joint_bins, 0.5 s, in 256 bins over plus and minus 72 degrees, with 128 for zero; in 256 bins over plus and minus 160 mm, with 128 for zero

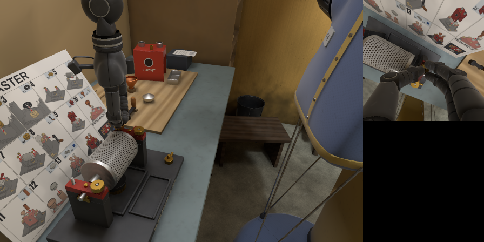R joints 127 -3 -123 103 -49 28 -95, 659 185 953, 1 -1 -100, 34 -94 1, 0, tips 0 -8 173, 15 12 177, -15 14 177. Torso joints 605. Camera 420 673 1293, 13 -83 -55, -98 -18 3

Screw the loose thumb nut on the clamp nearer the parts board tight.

118 133 140 126 111 123 220 0 128 130 126 128 126 127 128 126 126 128
